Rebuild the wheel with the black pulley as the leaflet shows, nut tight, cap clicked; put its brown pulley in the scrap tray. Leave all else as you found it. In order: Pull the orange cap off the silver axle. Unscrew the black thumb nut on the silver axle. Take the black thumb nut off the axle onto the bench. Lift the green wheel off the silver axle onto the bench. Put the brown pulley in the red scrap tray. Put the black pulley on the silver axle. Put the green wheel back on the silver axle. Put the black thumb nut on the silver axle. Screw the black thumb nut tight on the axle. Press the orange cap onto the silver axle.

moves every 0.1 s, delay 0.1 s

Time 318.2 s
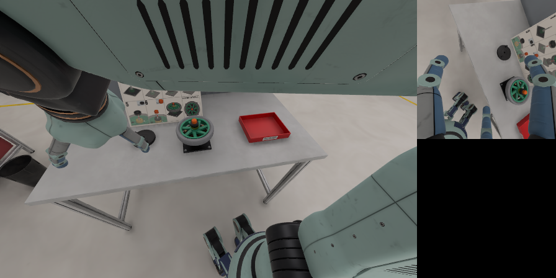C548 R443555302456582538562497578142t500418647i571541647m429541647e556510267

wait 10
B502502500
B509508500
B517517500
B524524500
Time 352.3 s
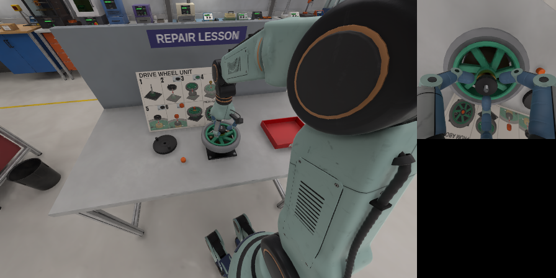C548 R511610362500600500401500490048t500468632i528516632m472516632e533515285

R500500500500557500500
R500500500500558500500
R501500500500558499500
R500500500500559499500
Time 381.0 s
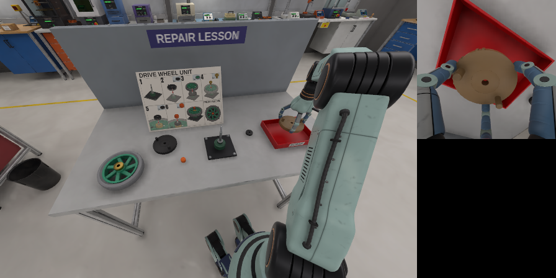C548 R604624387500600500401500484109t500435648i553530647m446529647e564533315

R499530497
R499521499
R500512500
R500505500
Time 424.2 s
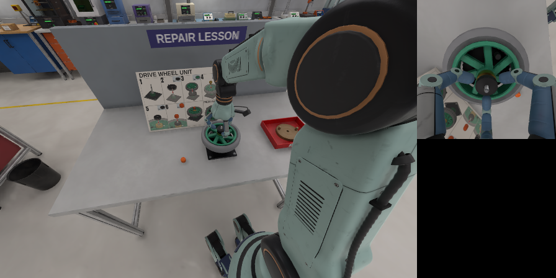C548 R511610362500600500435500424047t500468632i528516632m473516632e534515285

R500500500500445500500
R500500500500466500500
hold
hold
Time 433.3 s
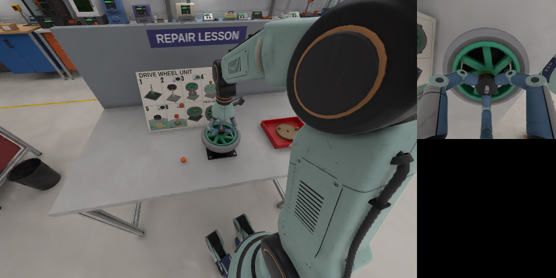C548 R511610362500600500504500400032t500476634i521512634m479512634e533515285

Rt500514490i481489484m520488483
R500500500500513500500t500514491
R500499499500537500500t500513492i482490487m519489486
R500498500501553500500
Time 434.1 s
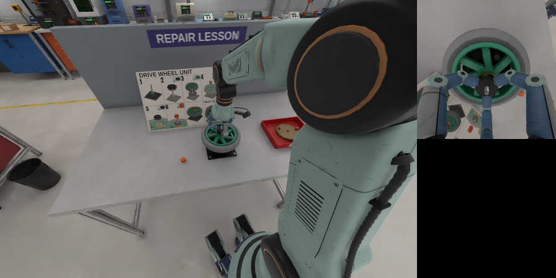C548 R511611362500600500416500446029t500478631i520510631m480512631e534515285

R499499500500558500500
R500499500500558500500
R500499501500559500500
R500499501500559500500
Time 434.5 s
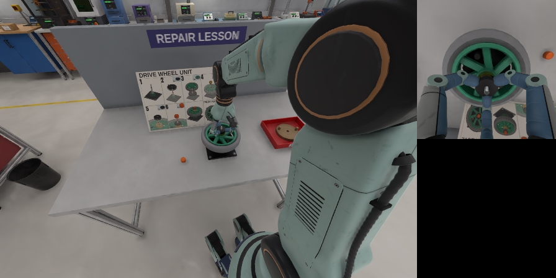C548 R511611362500600500402500520029t500478631i520510631m480512631e534515285

R500498501500559500500
R500499501500559500500
R500499501500558500500i481493488m517487487
R500499501500558500500
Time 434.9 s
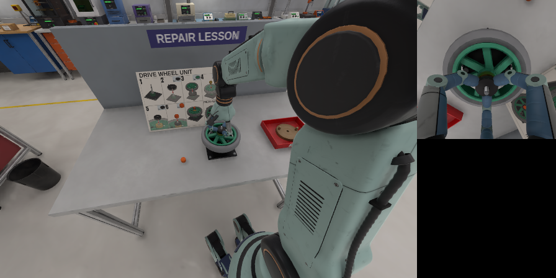C548 R511611362500600500465500594029t500477631i520510631m481512631e534515285

R501499501500558500500
R501499501500559500500
R501499500500558500500
R501499500500559500500
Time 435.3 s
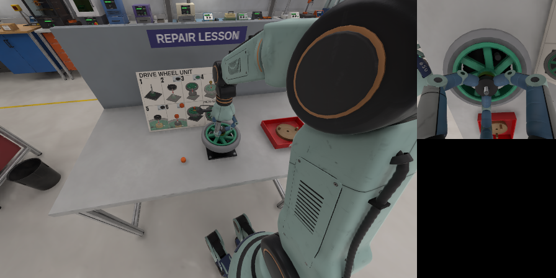C548 R511611362500600500551500586029t500477631i520510631m480511631e534515285

R501499500500559499500
R501499500500558499500
R501499500501558500500
R501499500501559500500
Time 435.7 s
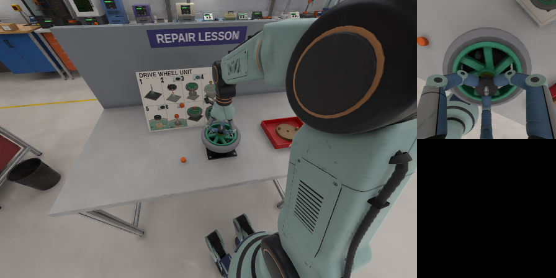C548 R511611362500600500599500514029t500477631i520510631m480511631e533515285

R501499499500558500500
R501499499500559500500
R500499499500558500500
R500499499500545500500
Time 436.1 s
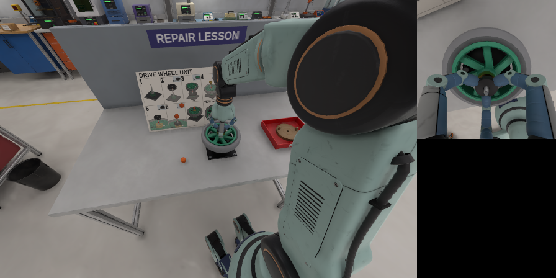C548 R511611362500600500573500432029t500477631i520510631m480511631e534515285

R500499499500522500500
hold
hold
Rt500510494i486495491m514490490
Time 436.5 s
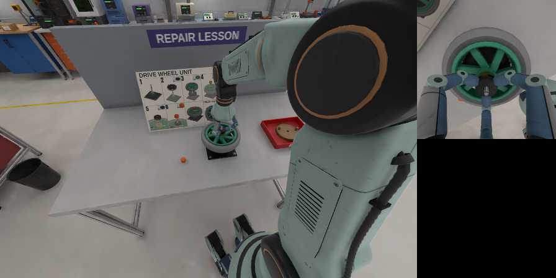C548 R511611362500600500549500413029t500477631i520510631m480511631e534515285

R500499500500498500500t500504498i495498497m505496497
R500499500500497500500t500499500i501500500m499500500
R500499499500493500500t500497500i502501500m498501500
R500499499500475500500t500495500i504502500m497502500
R500500500500456500500t500493500i506504500m495504500
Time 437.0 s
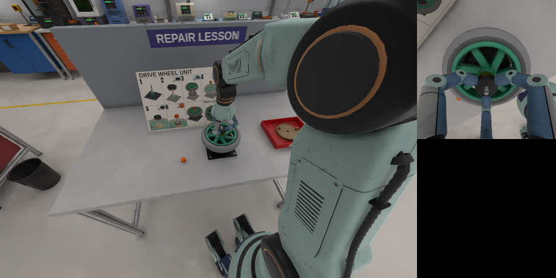C548 R511611362500600500554500416034t500475632i521511631m478512632e534515285

R500500500500447500500t500494501i505504501
R500500500500446500500t500497501
R500500500500446500500
R500500500500446500500
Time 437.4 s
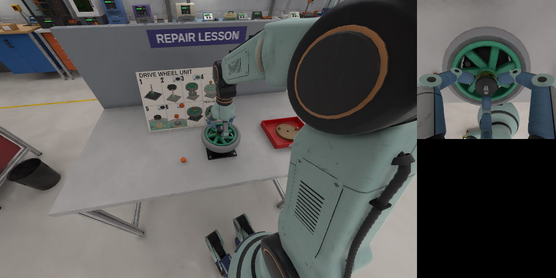C548 R511611362500600500597500475047t500468632i527515632m473516632e534515285

R500500500500446500500
R500500500500446500500
R500500500500446500500
R500500500500446500500
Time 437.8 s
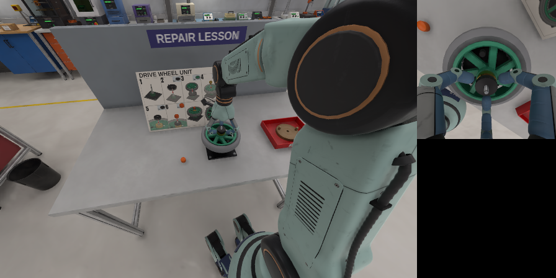C548 R511611362500600500584500554047t500468633i527516632m473516632e534514285

R500500500499446500500
R500500500499447500500
R500500500500446500500
R500500500500446500500
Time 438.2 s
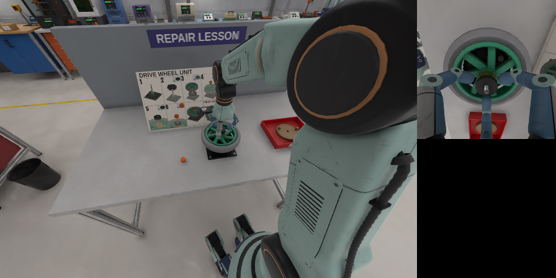C548 R511611362500600500516500599047t500468633i527516632m473516632e533515285

R500500500500445500500
R500500500500450500500
R500500500500468500500
hold
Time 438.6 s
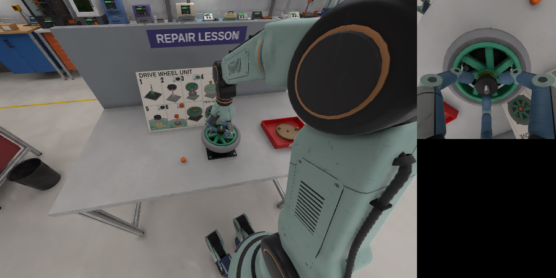C548 R511611362500600500440500580047t500468633i527516632m473516632e534514285

hold
hold
Rt500505500i496498500m504498500
hold
Ri496498500
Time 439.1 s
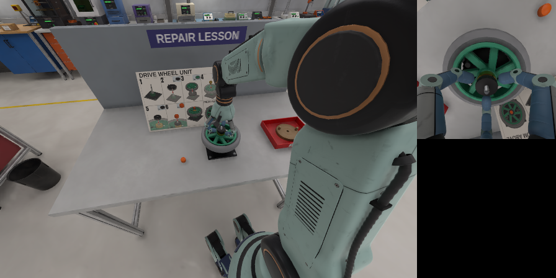C548 R511611362500600500433500575045t500469633i526515632m473516632e534514285

Rt500505500i496498500m504498500
Rt500505500i496498500m504498500
Ri496498500m504498500
Rt500499500i500499500m499500500
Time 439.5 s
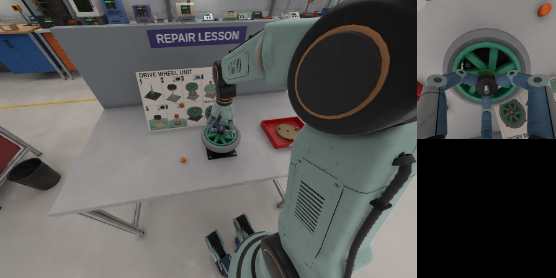C548 R511611362500600500433500575034t500475633i521513632m478513632e534514285

Rt500506496i490494494m509494494
Rt500514491i481488486m519488486
Rt500517489i478487482m522487483
R500499500500512500500i479488483m521488484
R500499500500534500500i478488484
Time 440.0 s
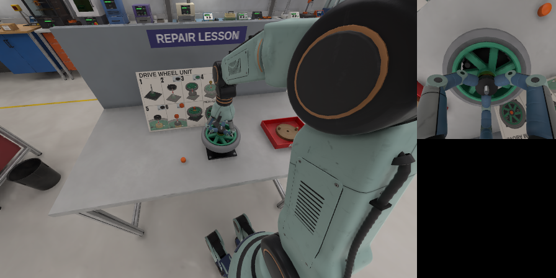C548 R511611362500600500433500575030t500477631i520511631m480511631e533515285

R500499500500549500500t500516490i478487483m521489484
R500499500500553500500t500517490i477487482m523488483
R500499500500554500500t500518489i476486481m523488482
R500499500500555500500
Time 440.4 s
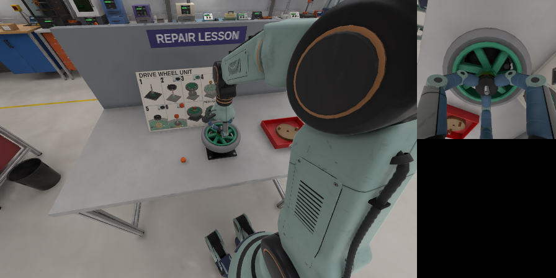C548 R511611362500600500491500600029t500477631i520511631m481511631e533515285

R500499500500554500500
R500499500501554500500
R500499501501554499500
R500499501500554499500
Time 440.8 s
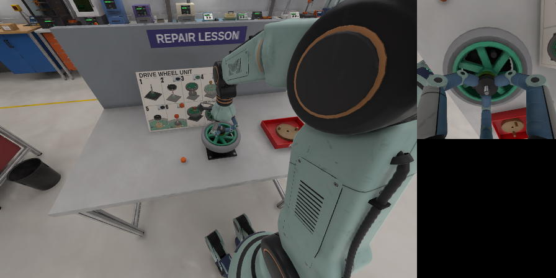C548 R511611362500600500568500574029t500477631i520511631m481511631e534514285

R500499501500553500500
R500499501500555500500
R500498501500543500500
R501498501500520500500i473490480m520484482
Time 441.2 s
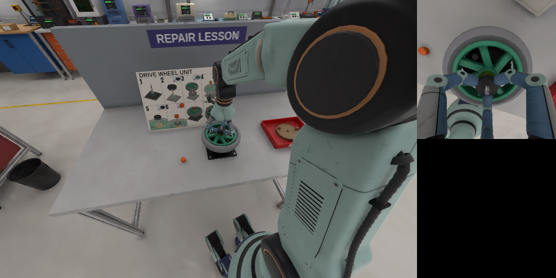C548 R511611362500600500600500500029t500477631i522508631m483514631e533515285

Rt500515490i476495484m517482484
Rt500517489i473495482m519480482
Ri473496482
Rm518479481
R500498500500504499500i472496481
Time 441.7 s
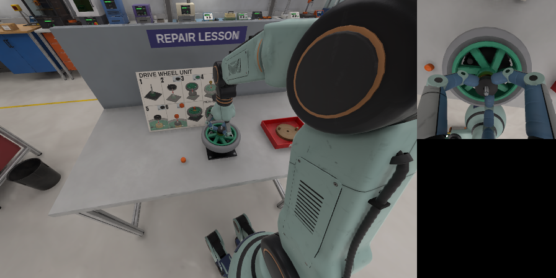C548 R511611362500600500599500484028t500478631i521505631m484516631e534515285

R500498500500521499500
R500498499500540500500i472497481m518478481
R500498499500547500500
R501498499500546500500i471502482m515473480
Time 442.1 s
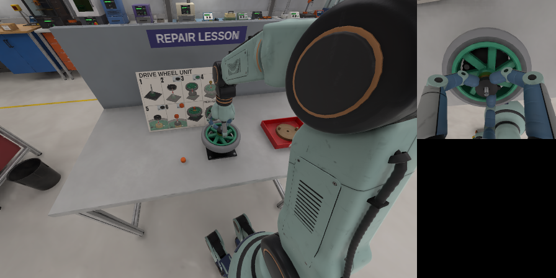C548 R511612362500600500585500448028t500478631i521501630m487520630e533515285

R501498498501530499500i471506482m512469480
R499497496501512499500i474510484m511466480
Ri475513485m510465480
Ri475514485m508463480
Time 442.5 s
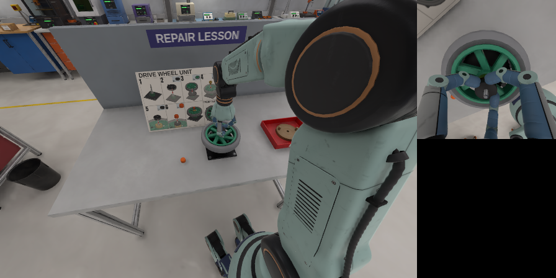C548 R512612362500600500563500422026t500480630i517496629m490523629e533515285

R498497496t500511493i480508487m511470482
R498498496t500504498i493502497m504488497
R498500496t500499500i501500500m499500500
R498500496t500497500i502502500m497501500
R498500497500501500500t500496500i503504500m495502500
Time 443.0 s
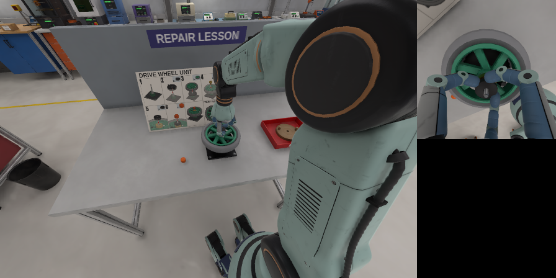C548 R511612363500600500562500422030t500478631i520494629m490524629e533515286

R499497497t500488504i513514503m484501506
R499492497t500488505i512521504m480497507
R496482496503498501500t500494502i511521503m488495503
R490474494508495503500i501511502m495493500
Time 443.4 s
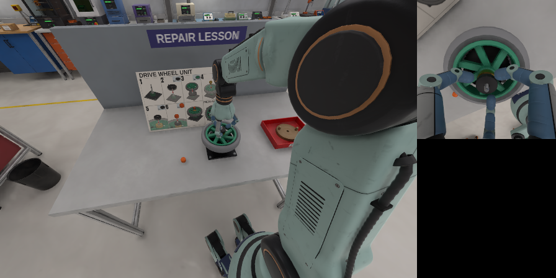C548 R511609362500600501562501421052t500466635i531510633m473523635e534514285

R477478488516490505500i497504501
R465488481521485507500i495500501
R454500475519480507500i497499500
R448510474512477504500
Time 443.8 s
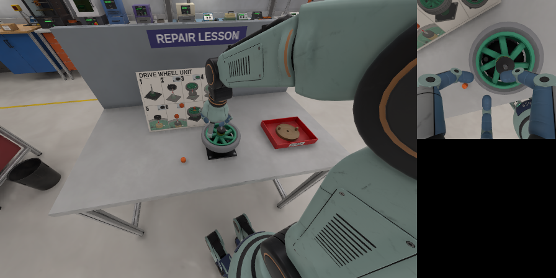C548 R499601356490596524574524437051t500467634i530517634m471517634e538510270

R447520476500477498500
R448529478489478491500
R454539482483481487500
R464545486482485487500
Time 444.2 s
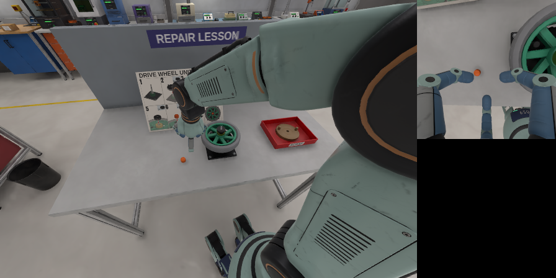C548 R476611345490598516592516464050t500467634i529516634m471517634e535511273

R478541491488491491500
R490532496494496496500
R498519498
R500508499
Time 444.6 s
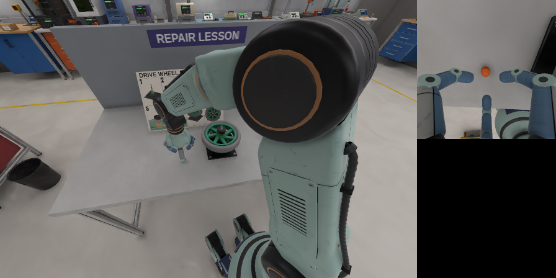C548 R468627342501600500596500473050t500467634i529516634m471517634e520519288

R500503500
R500502500
hold
hold
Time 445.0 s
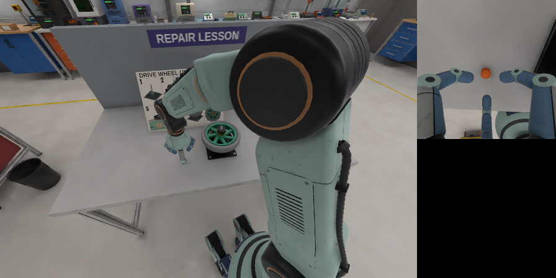C548 R468629342500600500596500473050t500467634i529516634m471517634e520519289

hold
R499509500
R499518499
R499522499
R499520500
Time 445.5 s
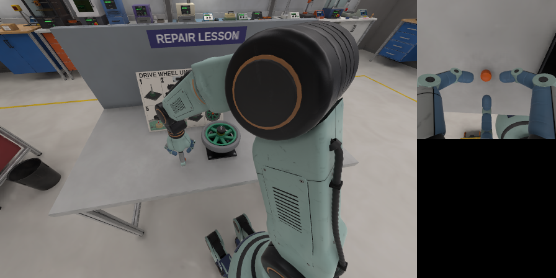C548 R468633341500600500596500473050t500467634i529516634m471517634e518521290

R500515500
R501510500
hold
R500501500
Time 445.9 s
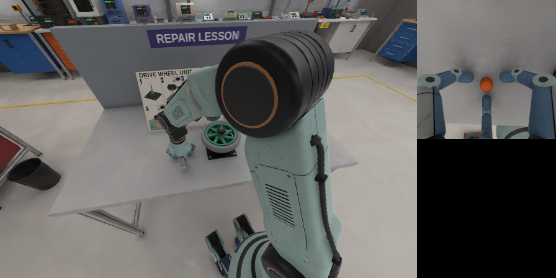C548 R468640341500600500596500473050t500467634i529516634m471517634e516523293

Rm500499500
hold
Rt500505499i494497499m505497499
Rt500512499i489494499m510494499
hold
Ri489494499m512493499
